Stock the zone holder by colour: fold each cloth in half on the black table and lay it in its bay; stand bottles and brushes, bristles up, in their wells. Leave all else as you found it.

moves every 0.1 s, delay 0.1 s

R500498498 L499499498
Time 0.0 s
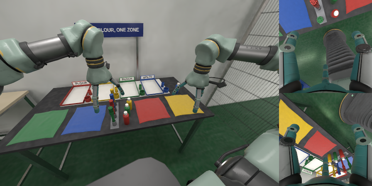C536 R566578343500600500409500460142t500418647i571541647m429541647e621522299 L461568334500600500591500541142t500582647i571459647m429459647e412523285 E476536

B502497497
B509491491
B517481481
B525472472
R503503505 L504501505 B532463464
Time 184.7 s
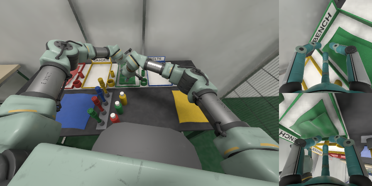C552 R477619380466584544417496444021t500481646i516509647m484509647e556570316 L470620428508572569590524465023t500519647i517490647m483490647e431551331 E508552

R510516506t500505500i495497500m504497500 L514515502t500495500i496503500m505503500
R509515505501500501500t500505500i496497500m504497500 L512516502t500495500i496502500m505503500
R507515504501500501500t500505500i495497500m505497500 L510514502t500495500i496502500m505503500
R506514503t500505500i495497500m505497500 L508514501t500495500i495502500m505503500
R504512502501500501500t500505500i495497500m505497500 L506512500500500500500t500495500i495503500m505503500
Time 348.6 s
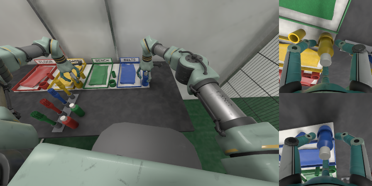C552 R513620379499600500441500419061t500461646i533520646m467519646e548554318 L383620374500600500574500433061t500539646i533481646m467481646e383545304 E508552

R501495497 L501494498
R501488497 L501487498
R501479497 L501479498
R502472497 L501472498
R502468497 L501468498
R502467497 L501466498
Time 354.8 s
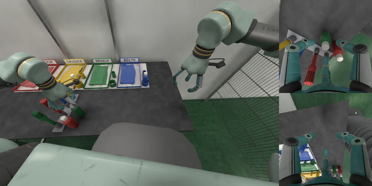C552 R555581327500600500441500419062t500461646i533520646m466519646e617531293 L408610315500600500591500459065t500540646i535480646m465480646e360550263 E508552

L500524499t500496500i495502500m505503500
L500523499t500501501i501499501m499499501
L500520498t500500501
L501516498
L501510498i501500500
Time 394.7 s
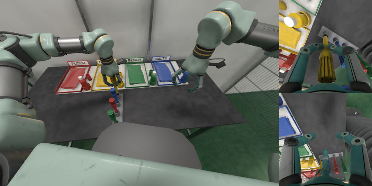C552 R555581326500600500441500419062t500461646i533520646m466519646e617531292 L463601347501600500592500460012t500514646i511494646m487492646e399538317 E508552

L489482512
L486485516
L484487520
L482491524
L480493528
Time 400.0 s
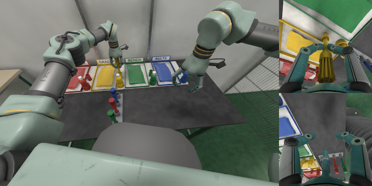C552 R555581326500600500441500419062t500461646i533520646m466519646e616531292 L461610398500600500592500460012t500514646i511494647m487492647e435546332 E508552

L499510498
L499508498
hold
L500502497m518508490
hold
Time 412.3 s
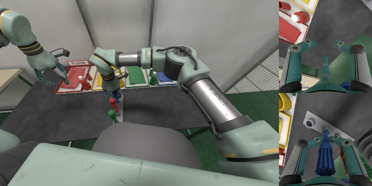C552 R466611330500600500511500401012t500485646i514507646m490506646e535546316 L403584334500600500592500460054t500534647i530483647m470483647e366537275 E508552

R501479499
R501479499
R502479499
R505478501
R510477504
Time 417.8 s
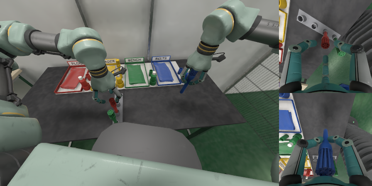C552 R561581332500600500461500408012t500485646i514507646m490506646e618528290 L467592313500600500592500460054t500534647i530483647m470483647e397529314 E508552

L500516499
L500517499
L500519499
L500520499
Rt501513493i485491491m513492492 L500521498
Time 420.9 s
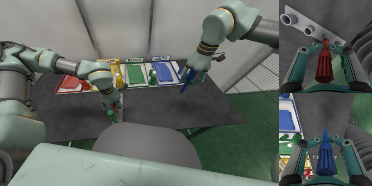C552 R561581332500600500461500408012t500485646i514507646m490506646e618528290 L467615313500600500592500460013t500513646i513492646m487492646e398544317 E508552

hold
hold
L500495499
L500491499
L500487499
L500485499
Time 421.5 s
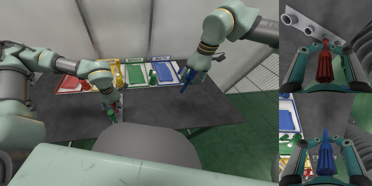C552 R561581332500600500461500408012t500485646i513507646m490506646e618528290 L467613313500600500592500460013t500513646i513492646m487493646e398543317 E508552

L500483499
L500481499
L500480499
L500480499
L500481499
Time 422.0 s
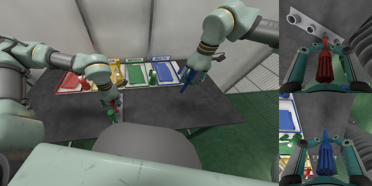C552 R561581332500600500461500408012t500485646i514507646m490506646e618528290 L467607313500600500592500460013t500513646i513492646m487493646e397539316 E508552

L499482499
L496482501
L492482504
L485482510
L479483514
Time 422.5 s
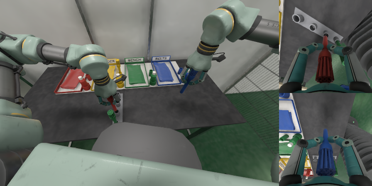C552 R561581332500600500461500408012t500485646i514507646m490506646e618528290 L465600314500600500592500460013t500513646i513492646m487493646e395534314 E508552

L474485519
L471487521
L469491524500499500500
L469494527500497500500
L467496531500496501500
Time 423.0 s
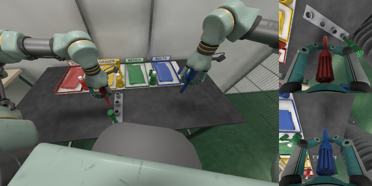C552 R561581332500600500461500408012t500485646i513507646m490506646e618528290 L455595323500600500592499460013t500513646i513492646m487493646e385533305 E508552

L465496535500495501500
L463496539501495501500
L461497542501495500500
L460497545501495500500e495498494
L460497546500495500500
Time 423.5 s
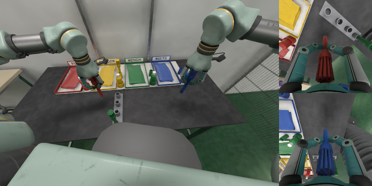C552 R561581332500600500461500408012t500485646i513507646m490506646e618528290 L440594338500600500594500467013t500513646i513492646m487493646e380534300 E508552

L461497548500495501500
R501499499 L462498548501495501500
L463498548501495501500
L465498547501495500500
L468498547501494500500
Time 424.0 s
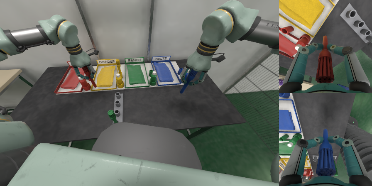C552 R561582332500600500461500408012t500485646i513507646m490506646e618529290 L424594357500600499596500473013t500513646i513492646m487493646e382533302 E508552

L470499548501494501500
L471500550501494501500
L473501550501494501500
L475502545501493500500
L477502538501493500500
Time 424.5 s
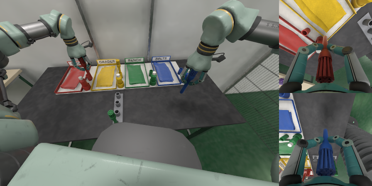C552 R561582332500600500461500408012t500485646i513507646m490506646e618528290 L412595378500600499598500481013t500513646i513492646m487493646e392534311 E508552

L478503529
L479503521
L480504515
L481503512
L482504509
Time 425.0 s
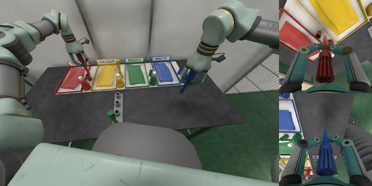C552 R561582331500600500461500408012t500485646i513507646m490506646e618528290 L403597389501600500599499487013t500513646i513492646m487493646e401537318 E508552

L484504507
L487504505
L490503502500500501500
hold
hold
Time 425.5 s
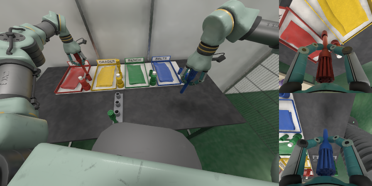C552 R561582331500600500461500408012t500485646i513507646m490506646e618528290 L397599392500600500599500487013t500513646i513492646m487493646e406540321 E508552

hold
hold
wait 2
Rt501512494i485489491
L502499496
hold
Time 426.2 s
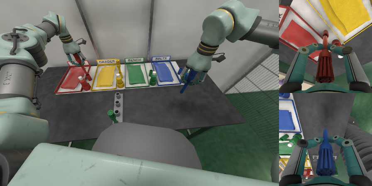C552 R561582331500600500461500408012t500485646i514507646m490506646e618528290 L396599392500600500599500487013t500513646i513492646m487493646e406540322 E508552

Rt501511494i487491492m510494494
Rt501509495i489493493m508496496
Rt501509495
Rt501509496
Rt501509496i489492494m508495496
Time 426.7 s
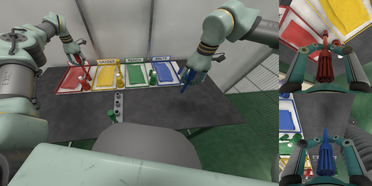C552 R561582331500600500461500408013t500485646i514507646m489506646e618528290 L396599392500600500599500487013t500513646i513492646m487493646e406540321 E508552

L501499497
L501500497i486508492m516508491
L501502497
L502503497
L502504497
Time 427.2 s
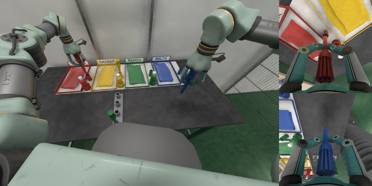C552 R561582331500600500461500408013t500485646i514507646m489506647e618528290 L396600392500600500599500487013t500513646i513492646m487492646e406540321 E508552

L501505496
L501505496
L501506496
L501506497
L501507497
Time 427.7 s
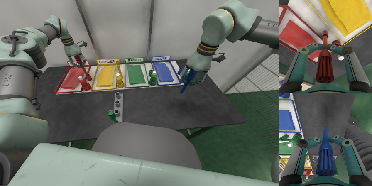C552 R561582331500600500461500408013t500485646i514507646m489506647e618528290 L396603392500600500599500487013t500513646i513492646m487492646e405541321 E508552

L501509498
L501510497
L501511497
L501511497
L501512497
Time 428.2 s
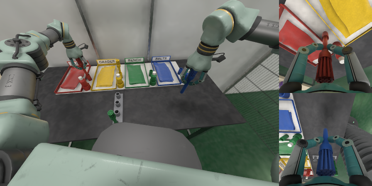C552 R561582331500600500461500408013t500485646i514507646m489506647e618528290 L396608392500600500599500487013t500513646i513492646m487492646e404544321 E508552

L501513497
L501513497
L501512498
L502510497
L502507497
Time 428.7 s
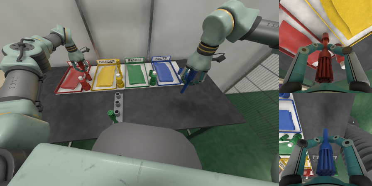C552 R561582331500600500461500408013t500485646i514507646m489506647e618528290 L396613392500600500599500487013t500513646i513492646m487492646e404547321 E508552

L501504497
hold
hold
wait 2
Lt500494497i493504496m508504496
Lt500500499i499500500m501500500
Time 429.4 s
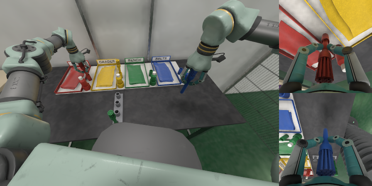C552 R561582331500600500461500408013t500485646i514507646m489506647e618528290 L396615392500600500599500487013t500513646i513492646m487492646e404548321 E508552

Lt500502500i501499500m499499500
Lt500503500i502499500m498499500
Lt500503500i503498499m497498499
Lt500508500i507496500m493496500
Rt501509496i489493494m509495495 Lt500516501i514492501m486492501
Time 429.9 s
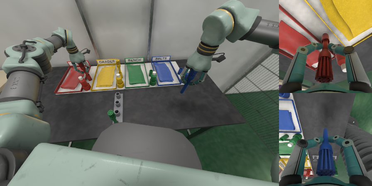C552 R561582331500600500461500408013t500485646i514507646m489506647e618528290 L396615392500600500599500487020t500517646i516490646m484490646e405548321 E508552

Lt500520501i517491501m483491501
hold
Lt500508500
hold
hold
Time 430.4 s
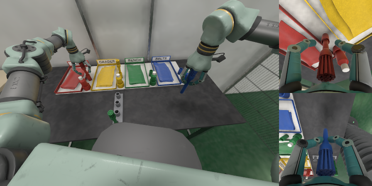C552 R561582331500600500461500408013t500485646i514508646m489506647e618528290 L396615392500600500599500487061t500538647i533481647m467481647e405548321 E508552

L502494497
L502486497
L501477497
L501468497
L501463497
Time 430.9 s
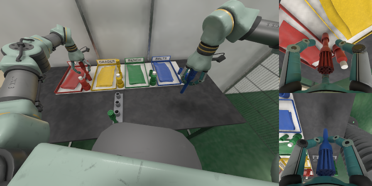C552 R561582331500600500461500408013t500485646i514508646m489506647e618528290 L396610392500600500599500487062t500539647i534481647m466481647e404545321 E508552

L501460497
L501460497
L501460497
L501464497
L502470497
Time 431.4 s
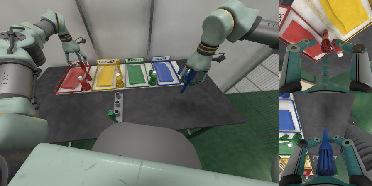C552 R561582331500600500461500408013t500485646i514508646m489506647e618528290 L396594392500600500599500487062t500539647i534481647m466481647e407537321 E508552

L503476495t500503500i502498500m498498500
L504480491
L507482486t500505500i504497500m496497500
L508482481
L510482477t500505500i505498500m495498500
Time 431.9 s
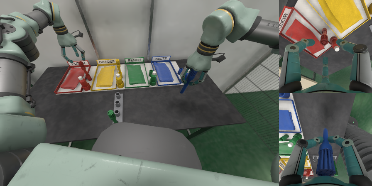C552 R561582331500600500461500408013t500485646i514508646m489506647e618528290 L398586389500600500599500486070t500543647i537478647m463478647e403531318 E508552

L512482474
L513484472500499500500t500505500i505497500m495497500
L514486469500497500500
L515488465500495499500t500505500i505497500m495497500
L517489459500494499500t500504500
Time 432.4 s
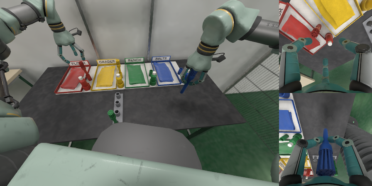C552 R561582331500600500461500408013t500485646i514508646m489506647e618528290 L403581379500600500599500489083t500550647i543475647m457475647e391526308 E508552

L518489454500493499500t500506500i505497500m495497500
L520489450500493500500m496498500
L520490447500493500500t500506500i505497500m495497500
L521490445499493500500i504498500m496498500
L521491445499494500500t500506500i505497500m495497500
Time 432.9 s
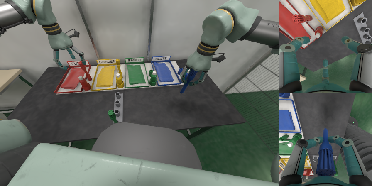C552 R561582332500600500461500408013t500485646i514508646m489506647e618529290 L410577360500600501600500499098t500558647i549471647m451472647e379526296 E508552

L520491446499494500500t500504500i504498500m496498500
L519493449499494500500t500505500i505497500m495497500
L518494452499493499500
L516495457499493499500t500505500i505497500m495497500
L514496463500493499500t500504500
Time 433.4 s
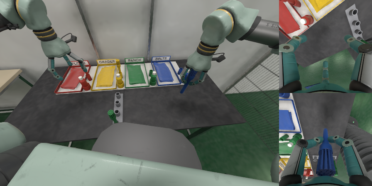C552 R561582332500600500461500408013t500485646i514508646m489506647e618529290 L418575340500600501600500508112t500564647i555468647m445468647e373528287 E508552

L510497472500494500500
L506498483
L503498492
hold
hold
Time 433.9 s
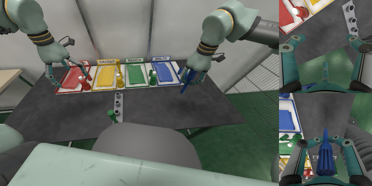C552 R561582332500600500461500408013t500485646i514508646m489506647e618529290 L420574333500600501599500513117t500567647i558467647m442467647e371529284 E508552

hold
hold
hold
L500498500
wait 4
B500499503
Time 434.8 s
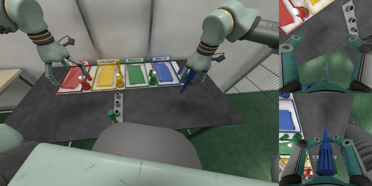C552 R561582332500600500461500408013t500485646i514508646m489506647e618529290 L420574334500600500599500513117t500567647i558467647m442467647e371529284 E508552

B500494514
B500488529
B501481544
B502476555
B502472565
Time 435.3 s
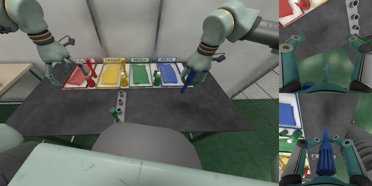C552 R562581332500600500461500408013t500485646i514508646m489506647e619529290 L420574334500600500599500513117t500567647i558467647m442467647e372529285 E508552

B502470573
B503468577
B503468576
B503470572
B502473566
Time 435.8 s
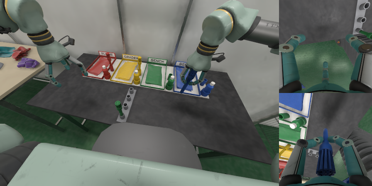C552 R561582332500600500461500408013t500485646i514508646m489506647e618529291 L420574334500600500599500513117t500567647i558467647m442467647e371529285 E508552

B501476556
B501482543
B501488528
B500495513
hold
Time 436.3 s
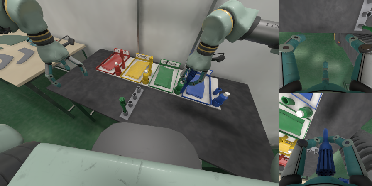C552 R561582332500600500461500408013t500485646i514508646m489506647e617529291 L420574334500600501599500513117t500567647i558467647m442467647e370529284 E508552

hold
hold
hold
hold
R510500499
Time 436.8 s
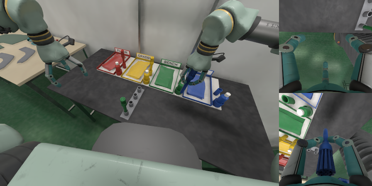C552 R561582332500600500461500408013t500485646i514508646m489506647e618529290 L420574334500600500599500513117t500567647i558467647m442467647e371529284 E508552

R519501499
R529503500
R537504500
R542505502
R546505503
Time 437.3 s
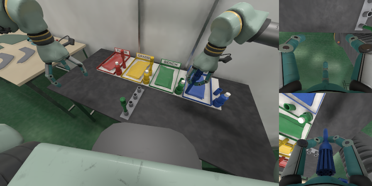C552 R572583332500600500461500408013t500485646i514508646m489506647e624530285 L420574334500600500599500513117t500567647i558467647m442467647e371529284 E508552

R547506505
R547506507
R547507510
R547507513t501509496i490493495m510494495
R549508517
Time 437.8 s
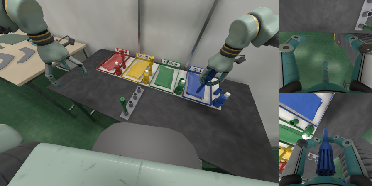C552 R590586336499600500462500408013t500485646i514508646m489506647e630532278 L420574334500600500599500513117t500567647i558467647m442467647e371529284 E508552

R550509520
R552509523
R552510525
R551510525t501509496i489491493m508496495
R549510524t501510495i487490492m510495494
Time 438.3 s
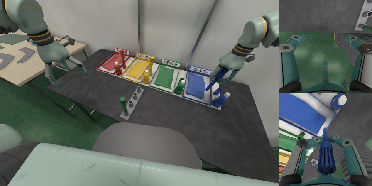C552 R611590346499600500461499408013t500485646i514508646m490505646e630534278 L420574334500600500599500513117t500567647i558467647m442467647e371529284 E508552

R546509520t501511494i486489491m512494493
R543508516t501512494i485488490m513493492
R540508512t501512494
R538508509t501510495i487490492m510495494
R536508507t501508496i489491494m507497496
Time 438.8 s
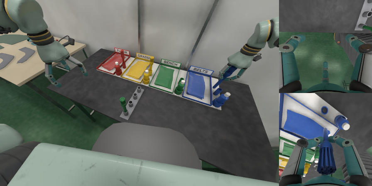C552 R628594353499600500461499408012t500485646i514508646m490505646e627536282 L420574334500600500599500513117t500567647i558467647m442467647e371529284 E508552

R534508505t501508496i489491493
R532507503t501509496
R529506502t501509496i488491493
R523505501500500499500
R518503500
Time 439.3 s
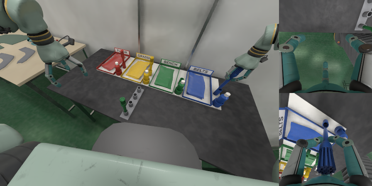C552 R641598355499600500461499408013t500485646i514508646m490505646e625539286 L420574334500600500599500513117t500567647i558467647m442467647e371529284 E508552

R511501499
R505500499
hold
hold
hold
hold
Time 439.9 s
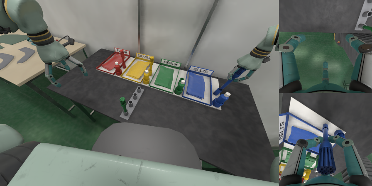C552 R644599355500600500461500408013t500485646i514508646m490505646e624540287 L420574334500600500599500513117t500567647i558467647m442467647e371529284 E508552

hold
Rt501509496i488490493m507498497
R498498498
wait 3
R499500498
R498501498
R497502498
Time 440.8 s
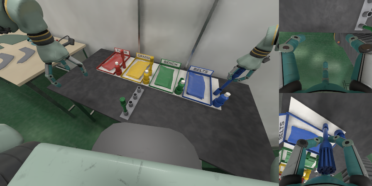C552 R643599355500600500461500408013t500485646i514508646m490506646e624540287 L420574334500600500599500513117t500567647i558467647m442467647e371529284 E508552

R497502498
R497502498t501509496i488489492
R497501498
hold
hold
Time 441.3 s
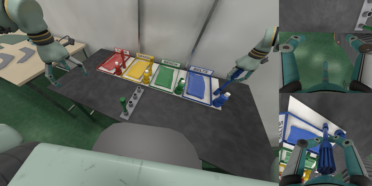C552 R642600355500600500461500408013t500485646i514508646m490506646e624540287 L420574334500600500599500513117t500567647i558467647m442467647e371529284 E508552

hold
R499500498
R499502498
R499505498
R500506499
R500507499
